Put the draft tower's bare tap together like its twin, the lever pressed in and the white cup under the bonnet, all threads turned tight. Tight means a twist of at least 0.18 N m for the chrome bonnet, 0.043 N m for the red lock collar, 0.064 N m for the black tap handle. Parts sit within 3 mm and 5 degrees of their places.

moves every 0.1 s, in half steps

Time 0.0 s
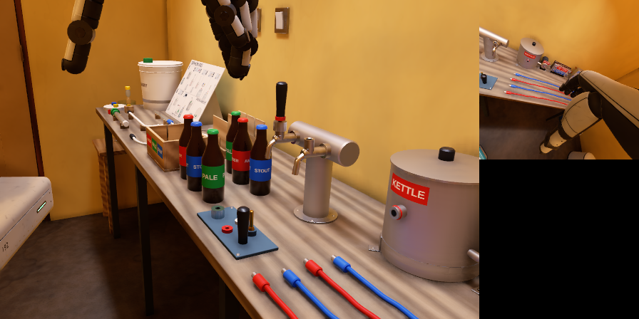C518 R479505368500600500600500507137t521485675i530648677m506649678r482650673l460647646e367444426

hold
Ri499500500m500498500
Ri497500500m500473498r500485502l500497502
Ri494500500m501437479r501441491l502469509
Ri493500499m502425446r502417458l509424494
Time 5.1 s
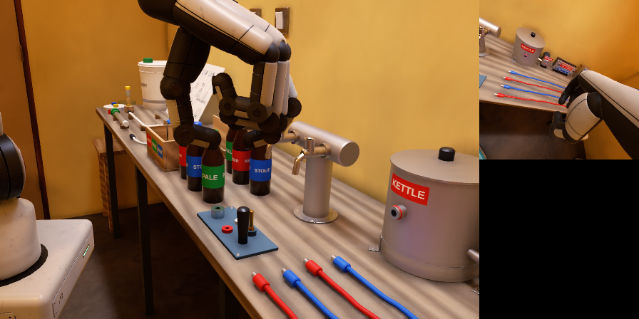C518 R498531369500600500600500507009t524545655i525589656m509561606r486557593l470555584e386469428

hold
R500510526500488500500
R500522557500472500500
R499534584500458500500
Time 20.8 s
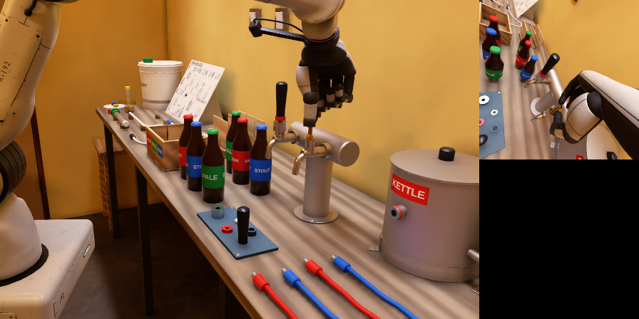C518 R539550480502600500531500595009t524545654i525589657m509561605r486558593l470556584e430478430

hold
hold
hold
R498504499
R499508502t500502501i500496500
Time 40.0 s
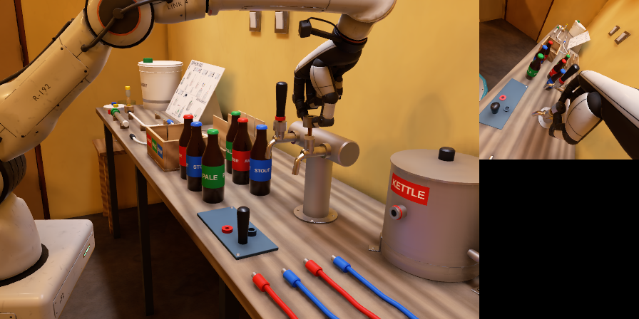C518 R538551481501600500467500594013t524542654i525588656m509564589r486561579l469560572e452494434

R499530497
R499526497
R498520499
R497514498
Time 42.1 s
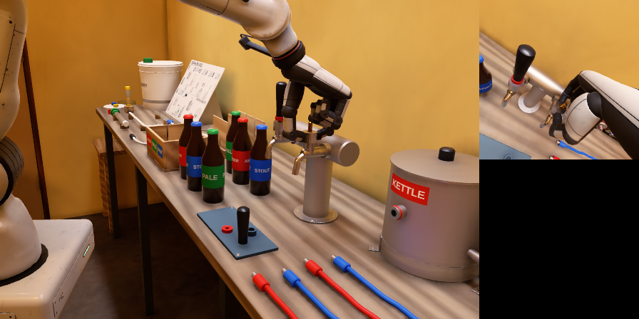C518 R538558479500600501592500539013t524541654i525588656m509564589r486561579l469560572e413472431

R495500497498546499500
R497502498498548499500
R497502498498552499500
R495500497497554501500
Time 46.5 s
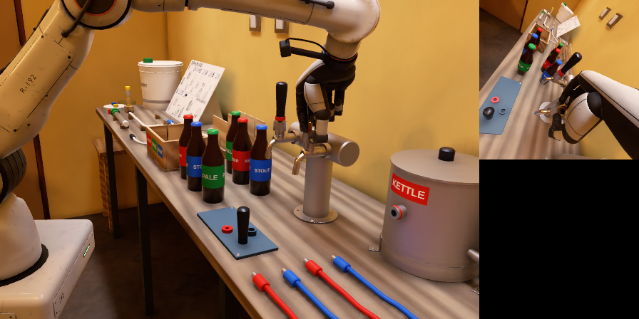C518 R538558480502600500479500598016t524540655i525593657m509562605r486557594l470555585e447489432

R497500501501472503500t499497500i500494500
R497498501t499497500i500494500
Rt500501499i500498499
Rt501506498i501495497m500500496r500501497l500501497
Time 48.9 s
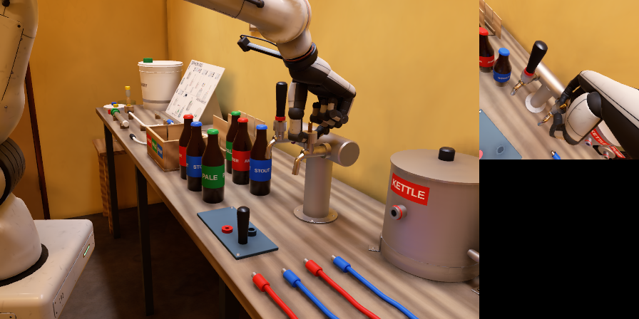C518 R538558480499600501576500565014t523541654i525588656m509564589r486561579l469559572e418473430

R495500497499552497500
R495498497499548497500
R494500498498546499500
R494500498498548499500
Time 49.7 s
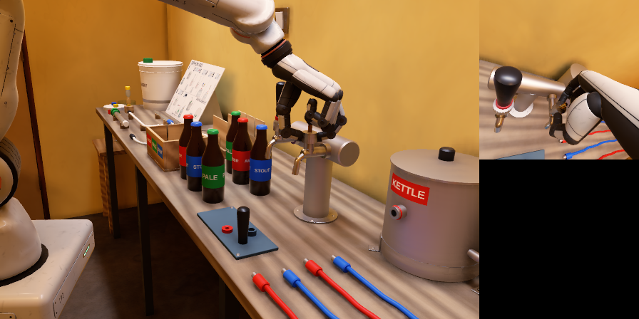C518 R537559479500600502600500494013t523542654i525588657m509564589r486561579l469559572e412472433

R494500498498574499500
R496498500496580500500
R494498501497584501500
R494500501497588501500
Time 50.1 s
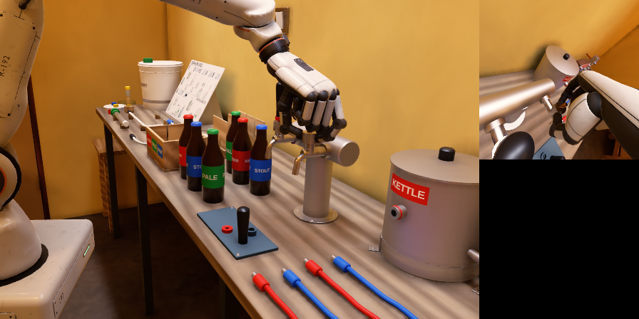C518 R537559479501600502580501439013t524542654i525588657m509564589r486561579l469559572e420475441

R494500501497590501500
R494500501499586502500
R494500501498582503500
R496500500500574504500t502509496i502491496
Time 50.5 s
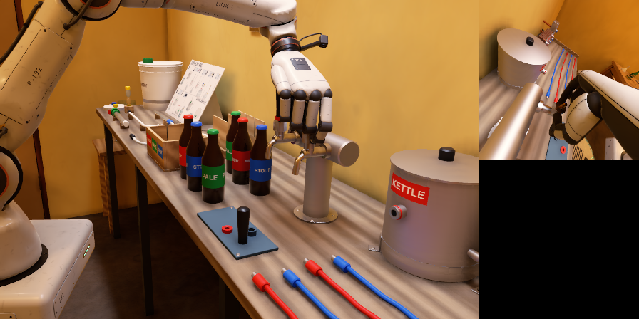C518 R536559479501600501526500404013t524542654i525588657m509564589r486561579l469559572e435486453

R497498501501548503500t501504499i501496499
Rt499500500i499500500
R497498498499502502500t500499500i500501500
R497498498499498502500t500498500i500501500
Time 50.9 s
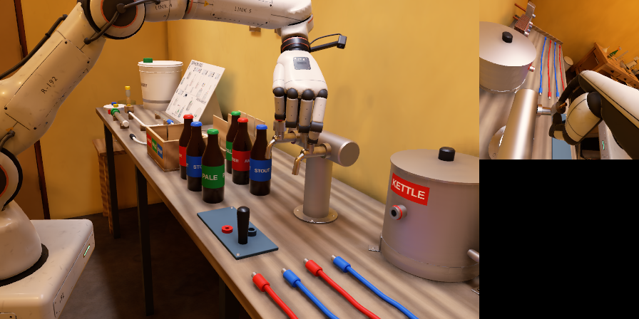C518 R536559480501600501505501400016t524540655i525590657m509564589r486561579l469559572e442492456

R499496497500476500500t500498500i500502500
R500496496500446500500t499495500i499504499m500500501r500500501l500500501
R499496494500428500500i499507499m500499507r500496504l500499502
R498496496501420498500t500498500i499505500m500497511r500497509l501497507
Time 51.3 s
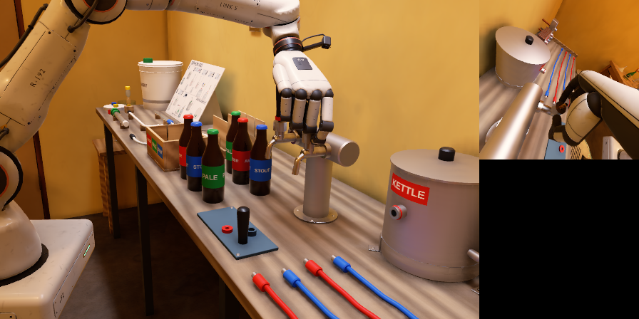C518 R536559479499600500539500408022t523536655i524595656m509564591r486559581l468559573e433484451

R499496497502418497500t501501500i500502500m500498511r500499506l502496506
R499496497502414497500m500500508r500500504l501498507
R499496497501412498500t500501500m500501505r500500503l501500505
R500496496502418497500l500501504
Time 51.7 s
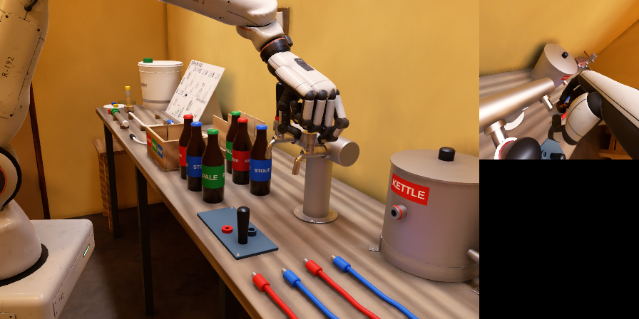C518 R537559479499600499587501450022t524536655i524597656m509562604r486558589l470555582e418475440

R502496497502422497500r500500503l501500503
R501496498504430498500m500500501r500500503
R499496497504438498500r500500503
R499496497504446498500
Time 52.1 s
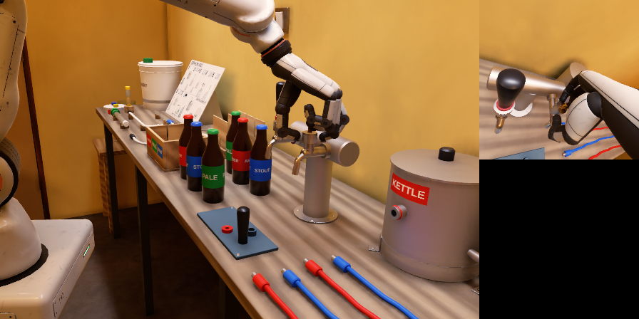C518 R537559479499600499600501502022t524537655i524597656m509562605r486557592l470555585e412472433

R501496498502450497500
R502496497501454498500
R502496497503454499500
R501498498503454499500
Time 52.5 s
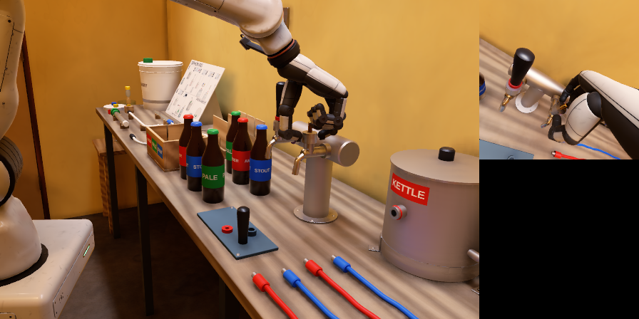C518 R538558479500600499593500538022t524537655i524597656m509562605r486558593l470555585e413472431

R499498497503452499500
R501498498503450499500
R500498500503448499500
R500498500502442501500
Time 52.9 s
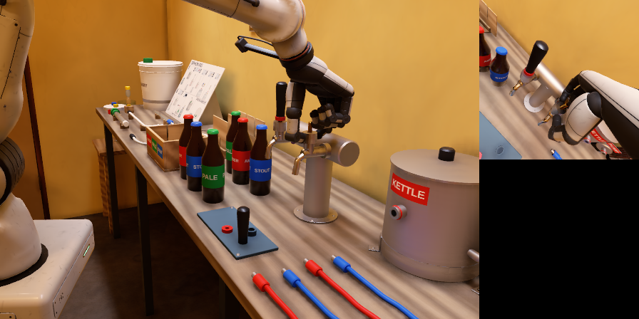C518 R538558480501600499571499570022t524537655i524597656m509562605r486558593l470555585e418473430

R500496500502438501500
R500498500502430501500
R499500502501424503500
R500500500501418503500
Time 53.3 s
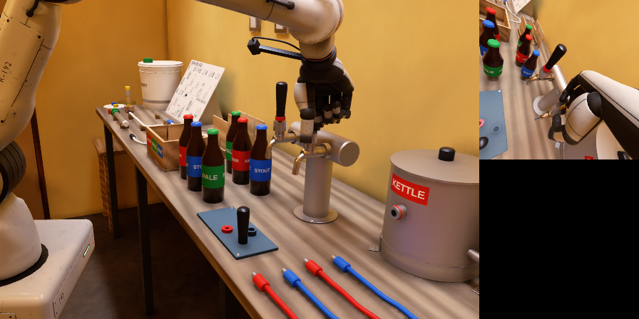C518 R538558480502600499526500597022t524537655i524597656m509562605r486558593l470555585e432479430

R497498501502416504500t501505500i501495500
R497498501501420503500
R498500499501438503500i500495500
R497500501500470504500t499498500i500495500
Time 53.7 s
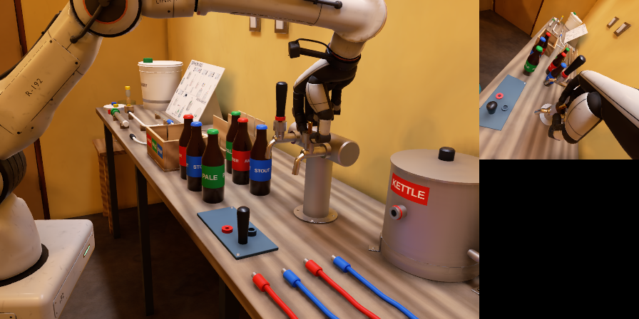C518 R538558481503600501470500595016t525540655i525592656m509562605r486558593l470555585e449491433

R497500501500492504500i500495500
Ri500495500
Rt500502500i500499500
Rt501506498i501497498m500500499r500500499l500500499
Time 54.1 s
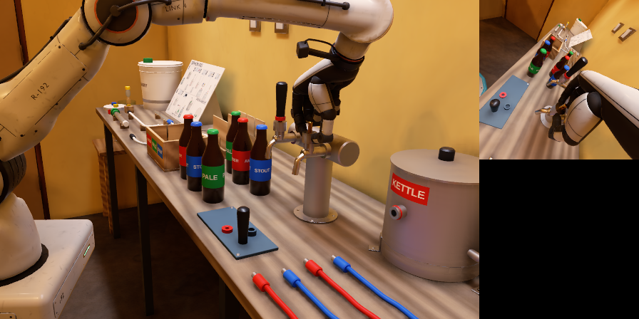C518 R538558481501600501467500594016t524538655i525588657m509562605r486558593l470555585e451494434

R498498496t501510497i501493496m500499495r500500496l500500496
Rt501512496i502489495l501500496
R497498498500504500500m500500495r500500496l501501496
R499498497500528500500t501511496m500500495r500500496l501501496
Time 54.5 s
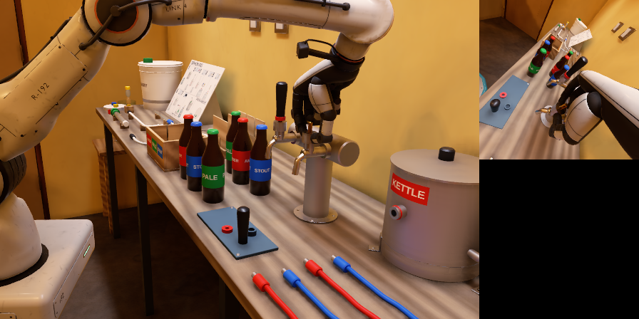C518 R538559481501600500468500595013t524540654i525587656m509561600r486557589l470556580e451493433

R499498497500558500500i502489496r500500496
R499498494501578498500m500500496r499501496l500501497
R499498494501584498500m500500496r499501496l500501497
R497500493499584497500
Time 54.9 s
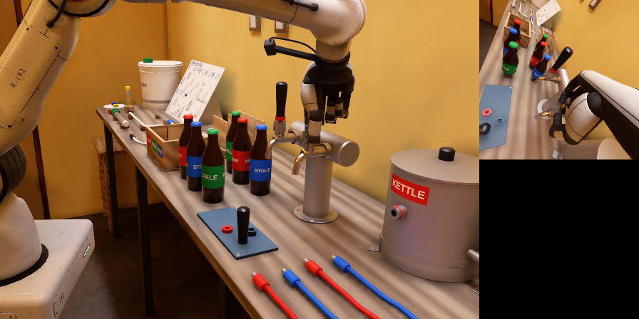C518 R538559480499600500519500598013t523541654i526587656m509562594r486558584l470557576e436482431

R496500495500582496500t502511496m500501496r500501497l500501497
R496500495500572496500
R496500495499564497500
R496500495499558497500m500502498r500502498l500501499
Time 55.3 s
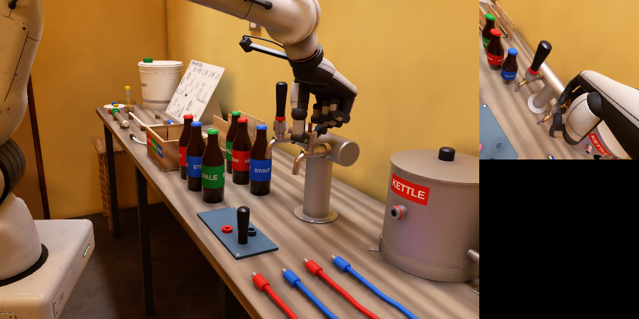C518 R538559480499600501569500573013t524541654i526587656m509563590r486559581l469558573e421474430

R493500496498552496500
R495500497498548496500
R495500497498548499500
R494500498498546499500
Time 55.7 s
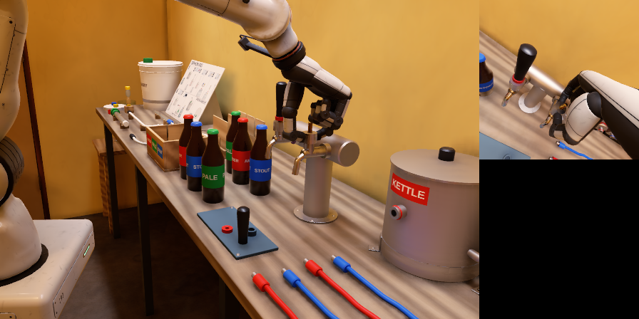C518 R538559479500600501591500541014t524541654i526588656m509564589r486560579l469559572e413472430

R494500498498546499500
R494500498498548499500
R494502498498552499500
R494502498498554499500
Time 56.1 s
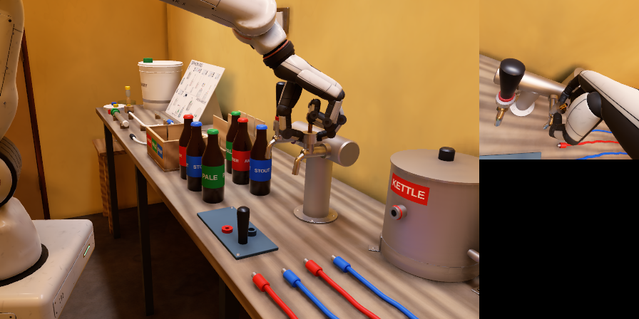C518 R538559479501600501600499505014t524541654i525588656m509564589r486560579l469559572e411472432

R494500498497562501500
R494500498499572502500
R493500500499578502500
R493500500497584501500
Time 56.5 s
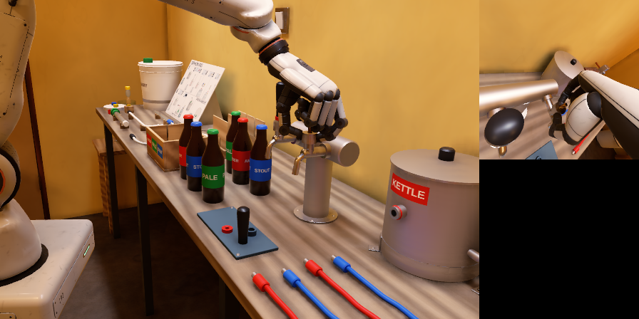C518 R537559479500600502589501454014t524541654i526588657m509564589r486560579l469559572e417474438

R493500500497590501500
R494500501499590502500
R494500501498586503500
R493500503498582503500
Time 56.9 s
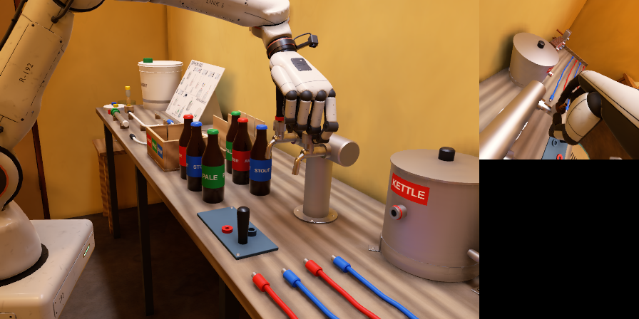C518 R537559479501600501542501409014t524541654i526587657m509564589r486560579l469559572e431483450

R496500502499576502500t501510497i501490496r499501500
R496500502501550503500t501504499i501495498
Rt500499500i501500500r500499500
Ri500501500r501500500
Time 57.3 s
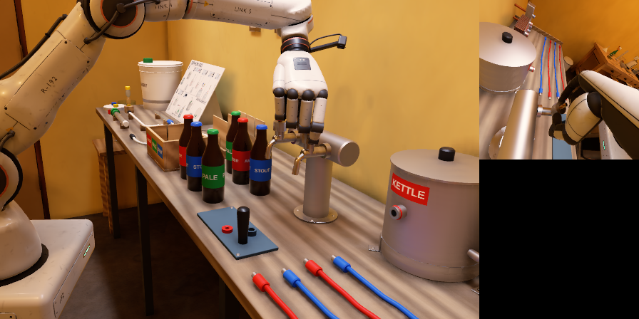C518 R536559479501600501505501400015t524540655i526589657m509564589r486561580l469559572e441492456

R497498501t500498500i500501500
R498498499500478500500t500498500i500501500
R498498496500448500500t500496500i500503500
R499496494500430500500i498507499m500498507r499499502l501498505
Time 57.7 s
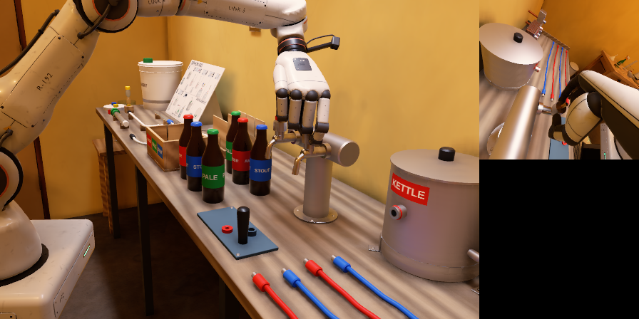C518 R536559480500600500524500403019t524537655i526591657m509564589r487561580l469559572e437488453

R500496496501422498500t499499500m500497510r499497509l500498504
R500496496501416498500i499503500m500498511r499498506l501498508
R499494497502416497500t500501500m500500508l500499505
R499496497502412497500i500499500m500500506r500500503l500500504
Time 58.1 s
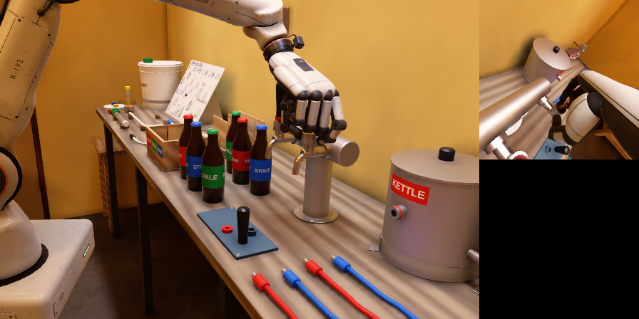C518 R537559479499600500575501434022t524536655i524597657m509562601r486558587l469556580e422477443

R499496497502416497500l501500502
R499494497502420497500r500500503l501500502
R501494498502428497500r500500503l501500502
R500496496502436497500r500500503
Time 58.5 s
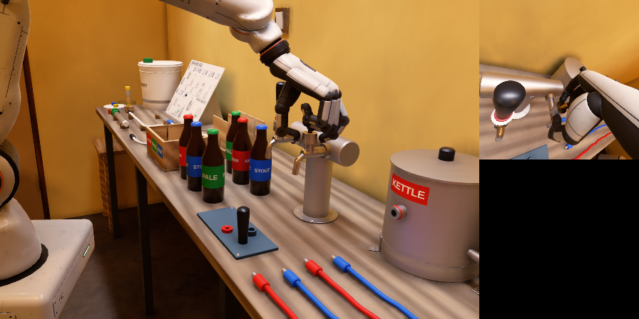C518 R537559480499600499599501490021t524537655i524596656m509561605r486558591l469556583e413472434

R500498496504446498500r500500503l501499501
R502496497504450498500r500499502
R501496498503452499500m500500501
R501496498503454499500
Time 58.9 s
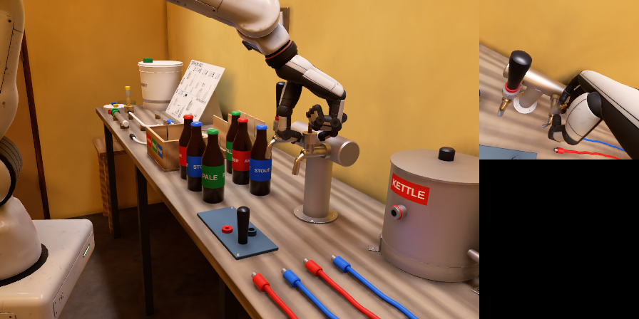C518 R538559480500600499596500529021t524537655i524596656m509561605r486557594l470555584e412472431

R501498498503454499500
R499498497503452499500
R501496498503450499500
R501496498503448499500
